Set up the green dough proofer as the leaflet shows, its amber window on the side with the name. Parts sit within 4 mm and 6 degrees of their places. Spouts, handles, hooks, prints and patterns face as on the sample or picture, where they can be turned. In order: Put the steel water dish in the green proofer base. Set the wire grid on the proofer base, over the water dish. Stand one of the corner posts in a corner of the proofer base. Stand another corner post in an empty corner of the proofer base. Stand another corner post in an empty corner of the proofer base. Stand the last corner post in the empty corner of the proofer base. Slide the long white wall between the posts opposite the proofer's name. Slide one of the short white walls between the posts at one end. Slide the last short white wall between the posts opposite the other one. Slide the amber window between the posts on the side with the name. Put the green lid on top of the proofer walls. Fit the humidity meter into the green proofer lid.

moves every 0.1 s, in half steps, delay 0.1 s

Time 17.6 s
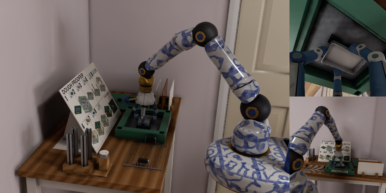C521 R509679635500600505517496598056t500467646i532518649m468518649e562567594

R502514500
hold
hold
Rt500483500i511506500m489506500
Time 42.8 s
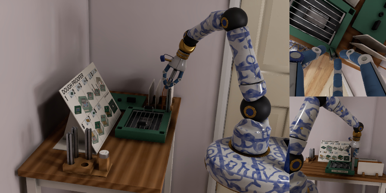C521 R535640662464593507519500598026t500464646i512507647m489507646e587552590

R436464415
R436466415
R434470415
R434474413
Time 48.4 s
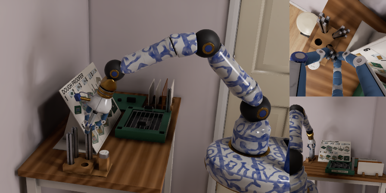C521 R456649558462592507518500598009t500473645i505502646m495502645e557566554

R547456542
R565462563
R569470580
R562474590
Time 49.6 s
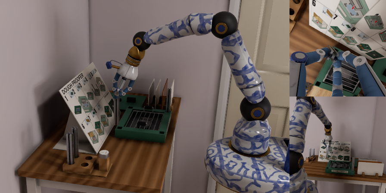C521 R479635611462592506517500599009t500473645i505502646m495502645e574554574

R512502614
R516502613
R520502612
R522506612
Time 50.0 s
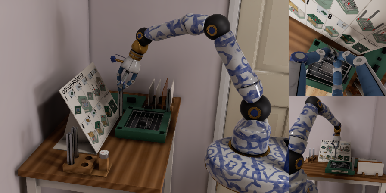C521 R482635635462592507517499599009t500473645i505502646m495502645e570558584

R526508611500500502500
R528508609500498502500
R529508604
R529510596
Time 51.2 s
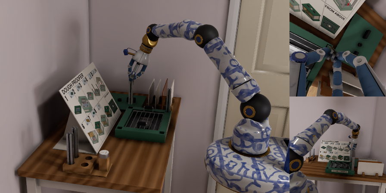C521 R493638676461592507516499599009t500473645i505502646m495502645e566571608

R500530498
R500534498
R500528500
R500524500
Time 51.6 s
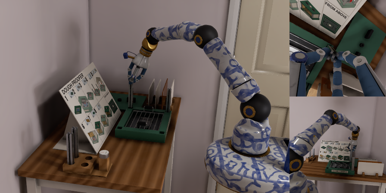C521 R493643676461592507516499599009t500473645i505502646m495502645e566572608

R500526500
R500532500
R500534500
R500534498
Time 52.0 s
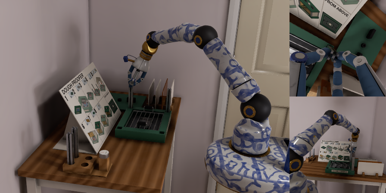C521 R493647676461592507516499599009t500473645i505502646m495502645e565573609

R500532500
R500526500
R500518500
R500508500
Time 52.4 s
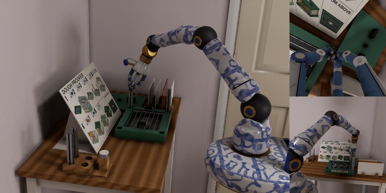C521 R493651676460592507516499599009t500473645i505502646m496502645e565573609

R500500500
R500500500
hold
hold
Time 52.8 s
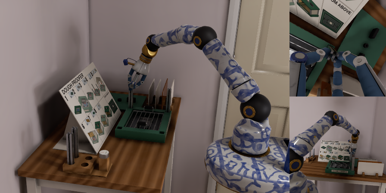C521 R493651676461592507516499599009t500473645i505502646m496502645e565573609

Rt500494500i495498495m503499497
Rt500491500i507504500m493505501
Rt500489500
Rt500493500i505504501
Rt500499501
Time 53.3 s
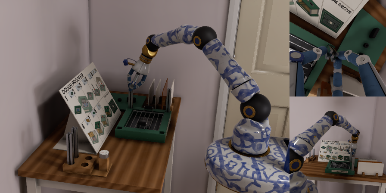C521 R493651676461592507516499599021t500465645i509505646m491505646e565573609

Rt500502502m499500501
hold
hold
hold
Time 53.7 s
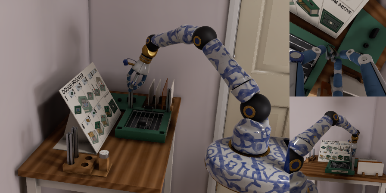C521 R493651676461592507516499599026t500464647i511507646m488507647e565573609

hold
R500478502
R498456502
R490444482
R481446453
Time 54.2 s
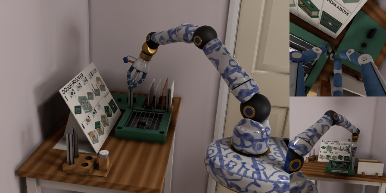C521 R493646676461592507516499599025t500464647i511507646m488507647e565572609

R471446426
R466450411
R461452406500500498500
R461454404
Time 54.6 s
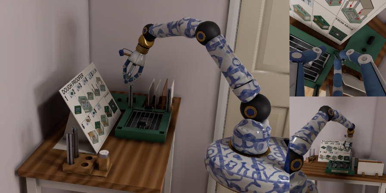C521 R487635663461592507516499599025t500464647i511507646m488507647e566566599

R460460402
R460464400
R458472398500502500500
R458478398
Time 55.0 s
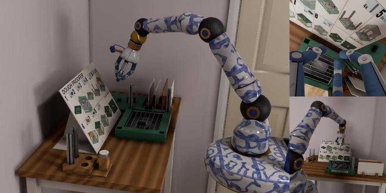C521 R479627642462592507516499599025t500464647i511507646m488507647e567561588

R457484396
R459490394498500498500
R459496394
R457500396
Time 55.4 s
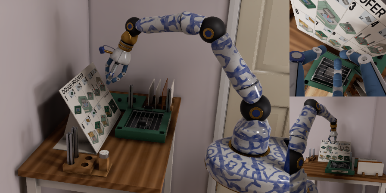C521 R469623620462592507517499599025t500464647i511507646m488507647e565559578

R457500394
R457502394
R457506394
R457510396500502500500
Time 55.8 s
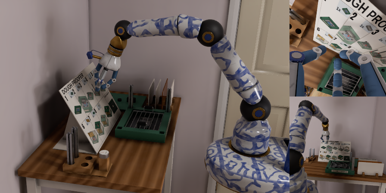C521 R460623597462592507517499599025t500464647i511507646m488507647e561561569

R459516396
R460520398
R460526400
R460530400498500500500
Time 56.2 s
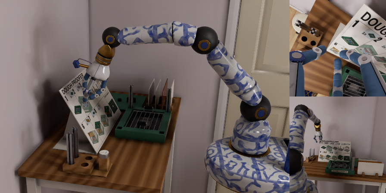C521 R451626575463592508518499598025t500464647i511507646m488507647e555566561

R461532404
R465532413
R473526434
R481518453
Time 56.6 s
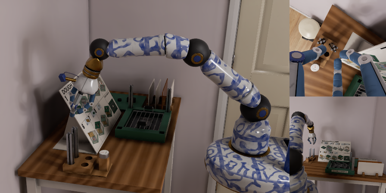C521 R443633555463593507518500598025t500464647i511507646m488507647e547575552

R491508475
R496504493
hold
hold
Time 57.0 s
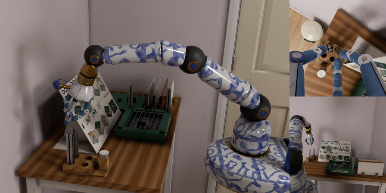C521 R440635549463593507518500598025t500464647i511507646m488507647e545580550

R500522502
R501544504500502500500
R501560504
R501562504
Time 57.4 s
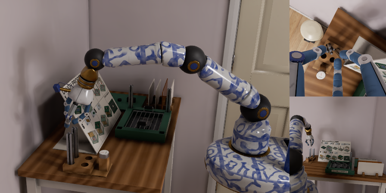C521 R440640549463592507518500598025t500464647i511507646m488507647e545580549

R500556500
R499544496
R499526494
R502508498
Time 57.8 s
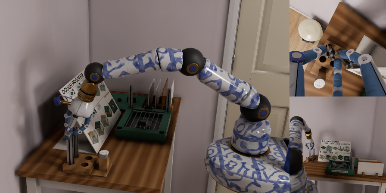C521 R440652549463593507519500598025t500464647i511507646m488507647e544582548

hold
hold
Rt500504500i498499501m503498500
Rt500506500i496498501m505497500
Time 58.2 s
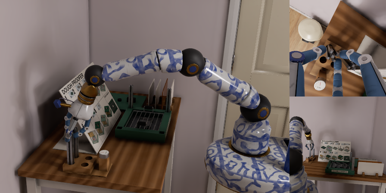C521 R440653549463593507519500598025t500464647i511507646m488507647e544582548

Rt500506500i496497500m505497500
Rt500506499i495497499m505497499
Rt500506499i495497499m504498499
Rt500507498i492495495m509495495
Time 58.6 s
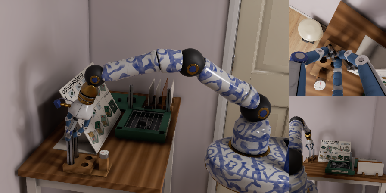C521 R440653549463593507519500598015t500470647i508505647m493504647e544582548

Rt500518492i478487483m523487482
Rt500529485i468481468m533481468
Rt500531483i466480465m534480464
Rm534480466
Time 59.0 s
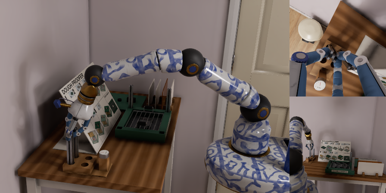C521 R440653549463593507519500598010t500473646i505503646m495503646e544582548

Ri467481467
hold
hold
R500480500
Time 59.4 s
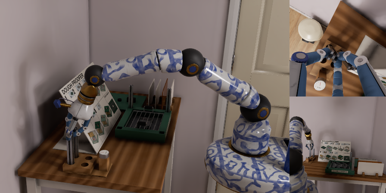C521 R440653549463593507519500598009t500474645i505503645m495503646e544582548

R502458500
R508444500
R518440500
R544436504e543446510
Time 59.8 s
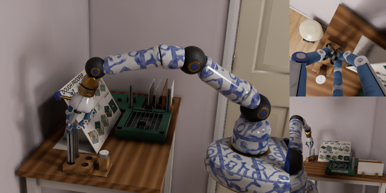C521 R441644549463592507519500598009t500474645i505503645m495503646e545580548

R572436512
R589446529
R592464545500498498500
R591482560
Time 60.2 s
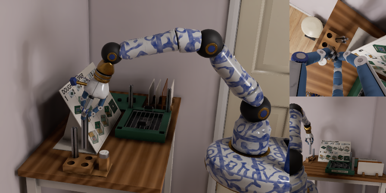C521 R456632553462592507518500598009t500474645i505503645m495503646e558565551

R591494568
R590500572
R590504572
R588508572
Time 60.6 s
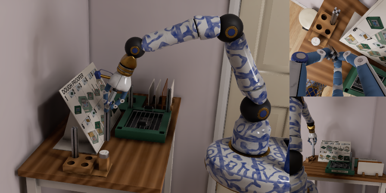C521 R475631567462592506518501598009t500474645i505503645m495503646e575553558

R588508572
R587510570502498498500
R587512570
R587512570
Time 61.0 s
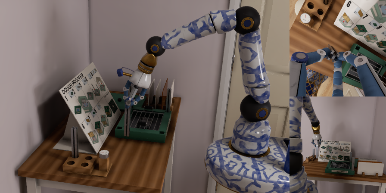C521 R494633581462592506517500599009t500474645i505503645m495503646e591547564

R587512570
R587512570
R585512571500500500500
R583512567
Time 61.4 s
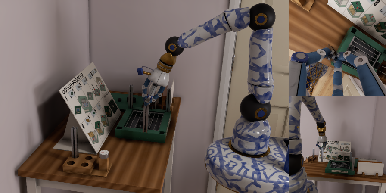C521 R512636596462592506517500599009t500474645i505503645m495503646e605545568

R575510561
R558508548
R541506535
R522502518502500498500
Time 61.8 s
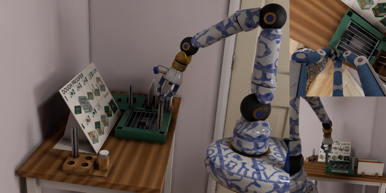C521 R527638608462592506516500599009t500474645i505503645m495503646e615545570

hold
hold
R498500500
R500502500
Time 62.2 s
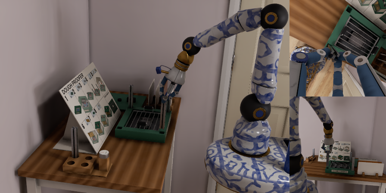C521 R529639609463593507516500599009t500474645i505503645m495503646e616545570

R498516500
R498530500500500498500
R498534500
R500528500
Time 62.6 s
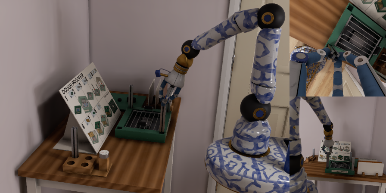C521 R528643609463593506516500599009t500474645i505503645m495503646e614545570

R502524500
R500526500t500529485
R498530500
R500532500
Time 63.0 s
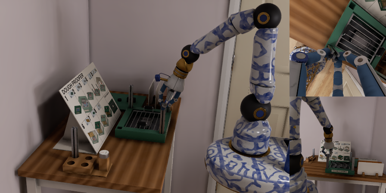C521 R528648609463593506516500599009t500474645i505503645m496503646e610544570

R502532500
R500530500
R500522500
hold
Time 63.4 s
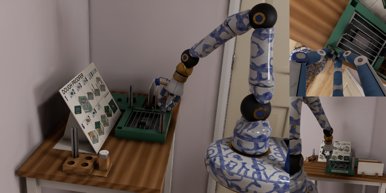C521 R528651609463593506517500599009t500474645i505503645m496503645e606545570

R498508498
R498500498
R498500500
R500500500
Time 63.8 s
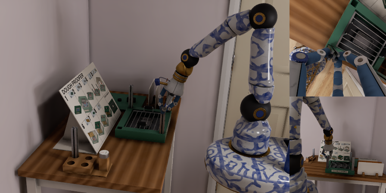C521 R528651609463593506516500599009t500474645i505503645m496503645e607545570

hold
hold
Rt500492500i498499498m502498497
Rt500482499i507504501m492504501
Ri506504501
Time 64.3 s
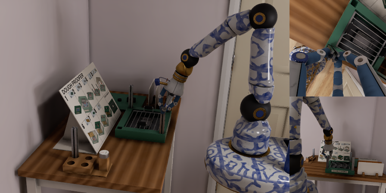C521 R529651609463593506516500599010t500472645i506503646m496503645e607545570

Rt500488499
Rt500502501
Rt500507502
hold
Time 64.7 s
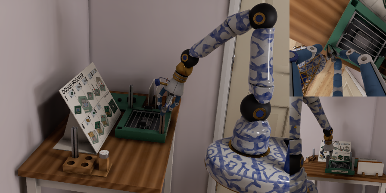C521 R529651609464593506516500599030t500457645i511507646m488507646e607545570

Rt500504501
hold
hold
hold
R498480502
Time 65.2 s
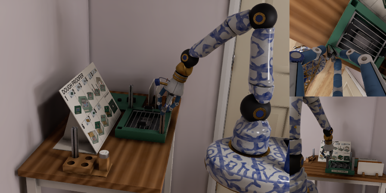C521 R529651609463593506516500599026t500464646i512507647m488507646e607545570

R496458503
R485446495
R464444481
R438450465
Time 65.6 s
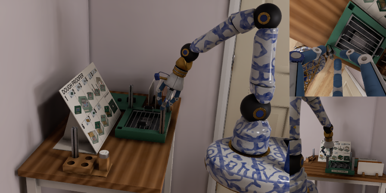C521 R527644609463593506516500599026t500464646i512507647m488507646e611545570

R422454454
R412460448
R410464448
R408470447498500502500
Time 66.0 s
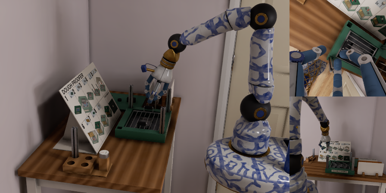C521 R512634600464593507516499599026t500464646i512507647m488507646e605545569

R406476447498502502500
R406484445
R406490445
R405496443
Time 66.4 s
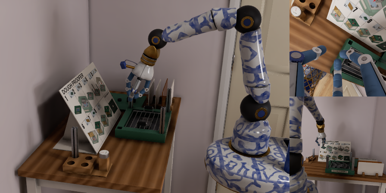C521 R492629589464593507517500598026t500464646i512507647m488507646e590547566

R406502445
R406506445
R406510447
R406514447501502504500e420550469
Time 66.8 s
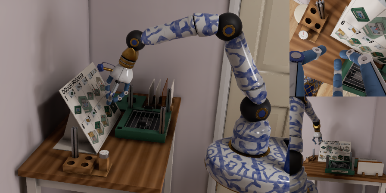C521 R472629577464593506517500598026t500464646i512507647m488507646e573554561

R406518447e420558469
R411522450
R420524457
R439520467
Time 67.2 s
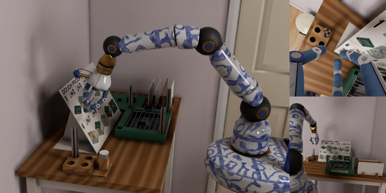C521 R452632566464593507518499598026t500464646i512507647m488507646e556566555

R457514476
R477506488
hold
hold
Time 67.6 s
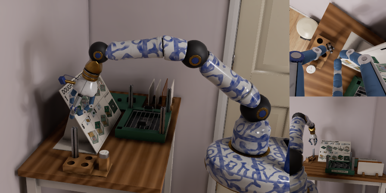C521 R442636561463593507518499598026t500464646i512507647m488507646e547576554

hold
R499522504
R499546504498500500500
R499560504
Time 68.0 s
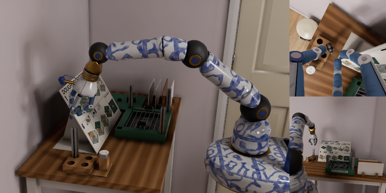C521 R442637561463592507518500598026t500464646i512507647m488507646e547576554

R500562502
R502556500
R501544496
R501524496
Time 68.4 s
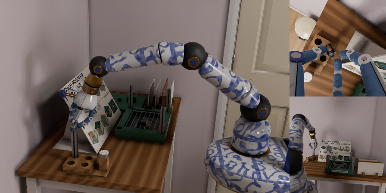C521 R442650561463593506518501598026t500464646i512507647m488507646e546578553

hold
hold
hold
Rt500505500i496498500m504498500
hold
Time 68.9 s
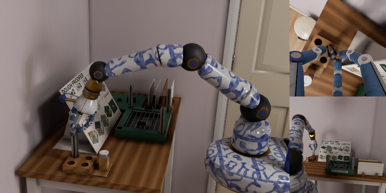C521 R442653561463592506518501598026t500464646i511507647m488507646e545578553

Rt500505500i496497500m504498500
Rt500505500i495497500m504497500
Rt500505500i495497500m504497500
Rt500501500i499499499m503498500
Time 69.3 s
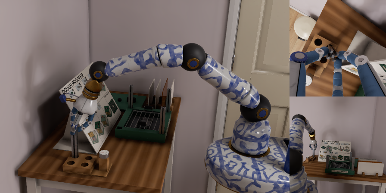C521 R442653561462592506518501598015t500471647i507504647m492504647e545578553

Rt500512496i485491489m515492490
Rt500523489i473484476m527485476
Rt500532483i465480465m534481465
Rt500530484i466481466
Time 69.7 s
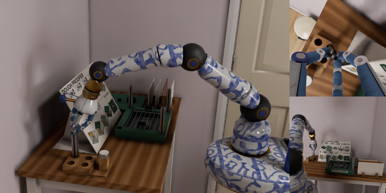C521 R442653561463592506518500598010t500473646i505503646m495503645e545578553

Rt500530484i466480466m533481467
hold
hold
R500480500
R500462502
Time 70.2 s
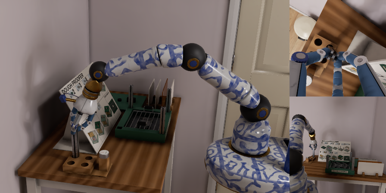C521 R442653561463592506518500598009t500474645i505503646m495503645e545578553

R505450503
R513446506
R537442511
R559440521
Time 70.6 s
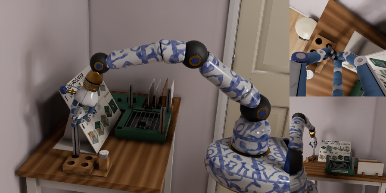C521 R443644561462592507518500598009t500474645i505503646m495503645e548575553

R572438533
R574442545500500500500
R567452562
R556464579500500500500
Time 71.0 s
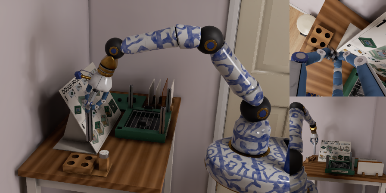C521 R457631568462592506518501598009t500474645i505503646m495503645e561562556

R542480592500500500500
R534492599
R530502600500500500500
R530512598
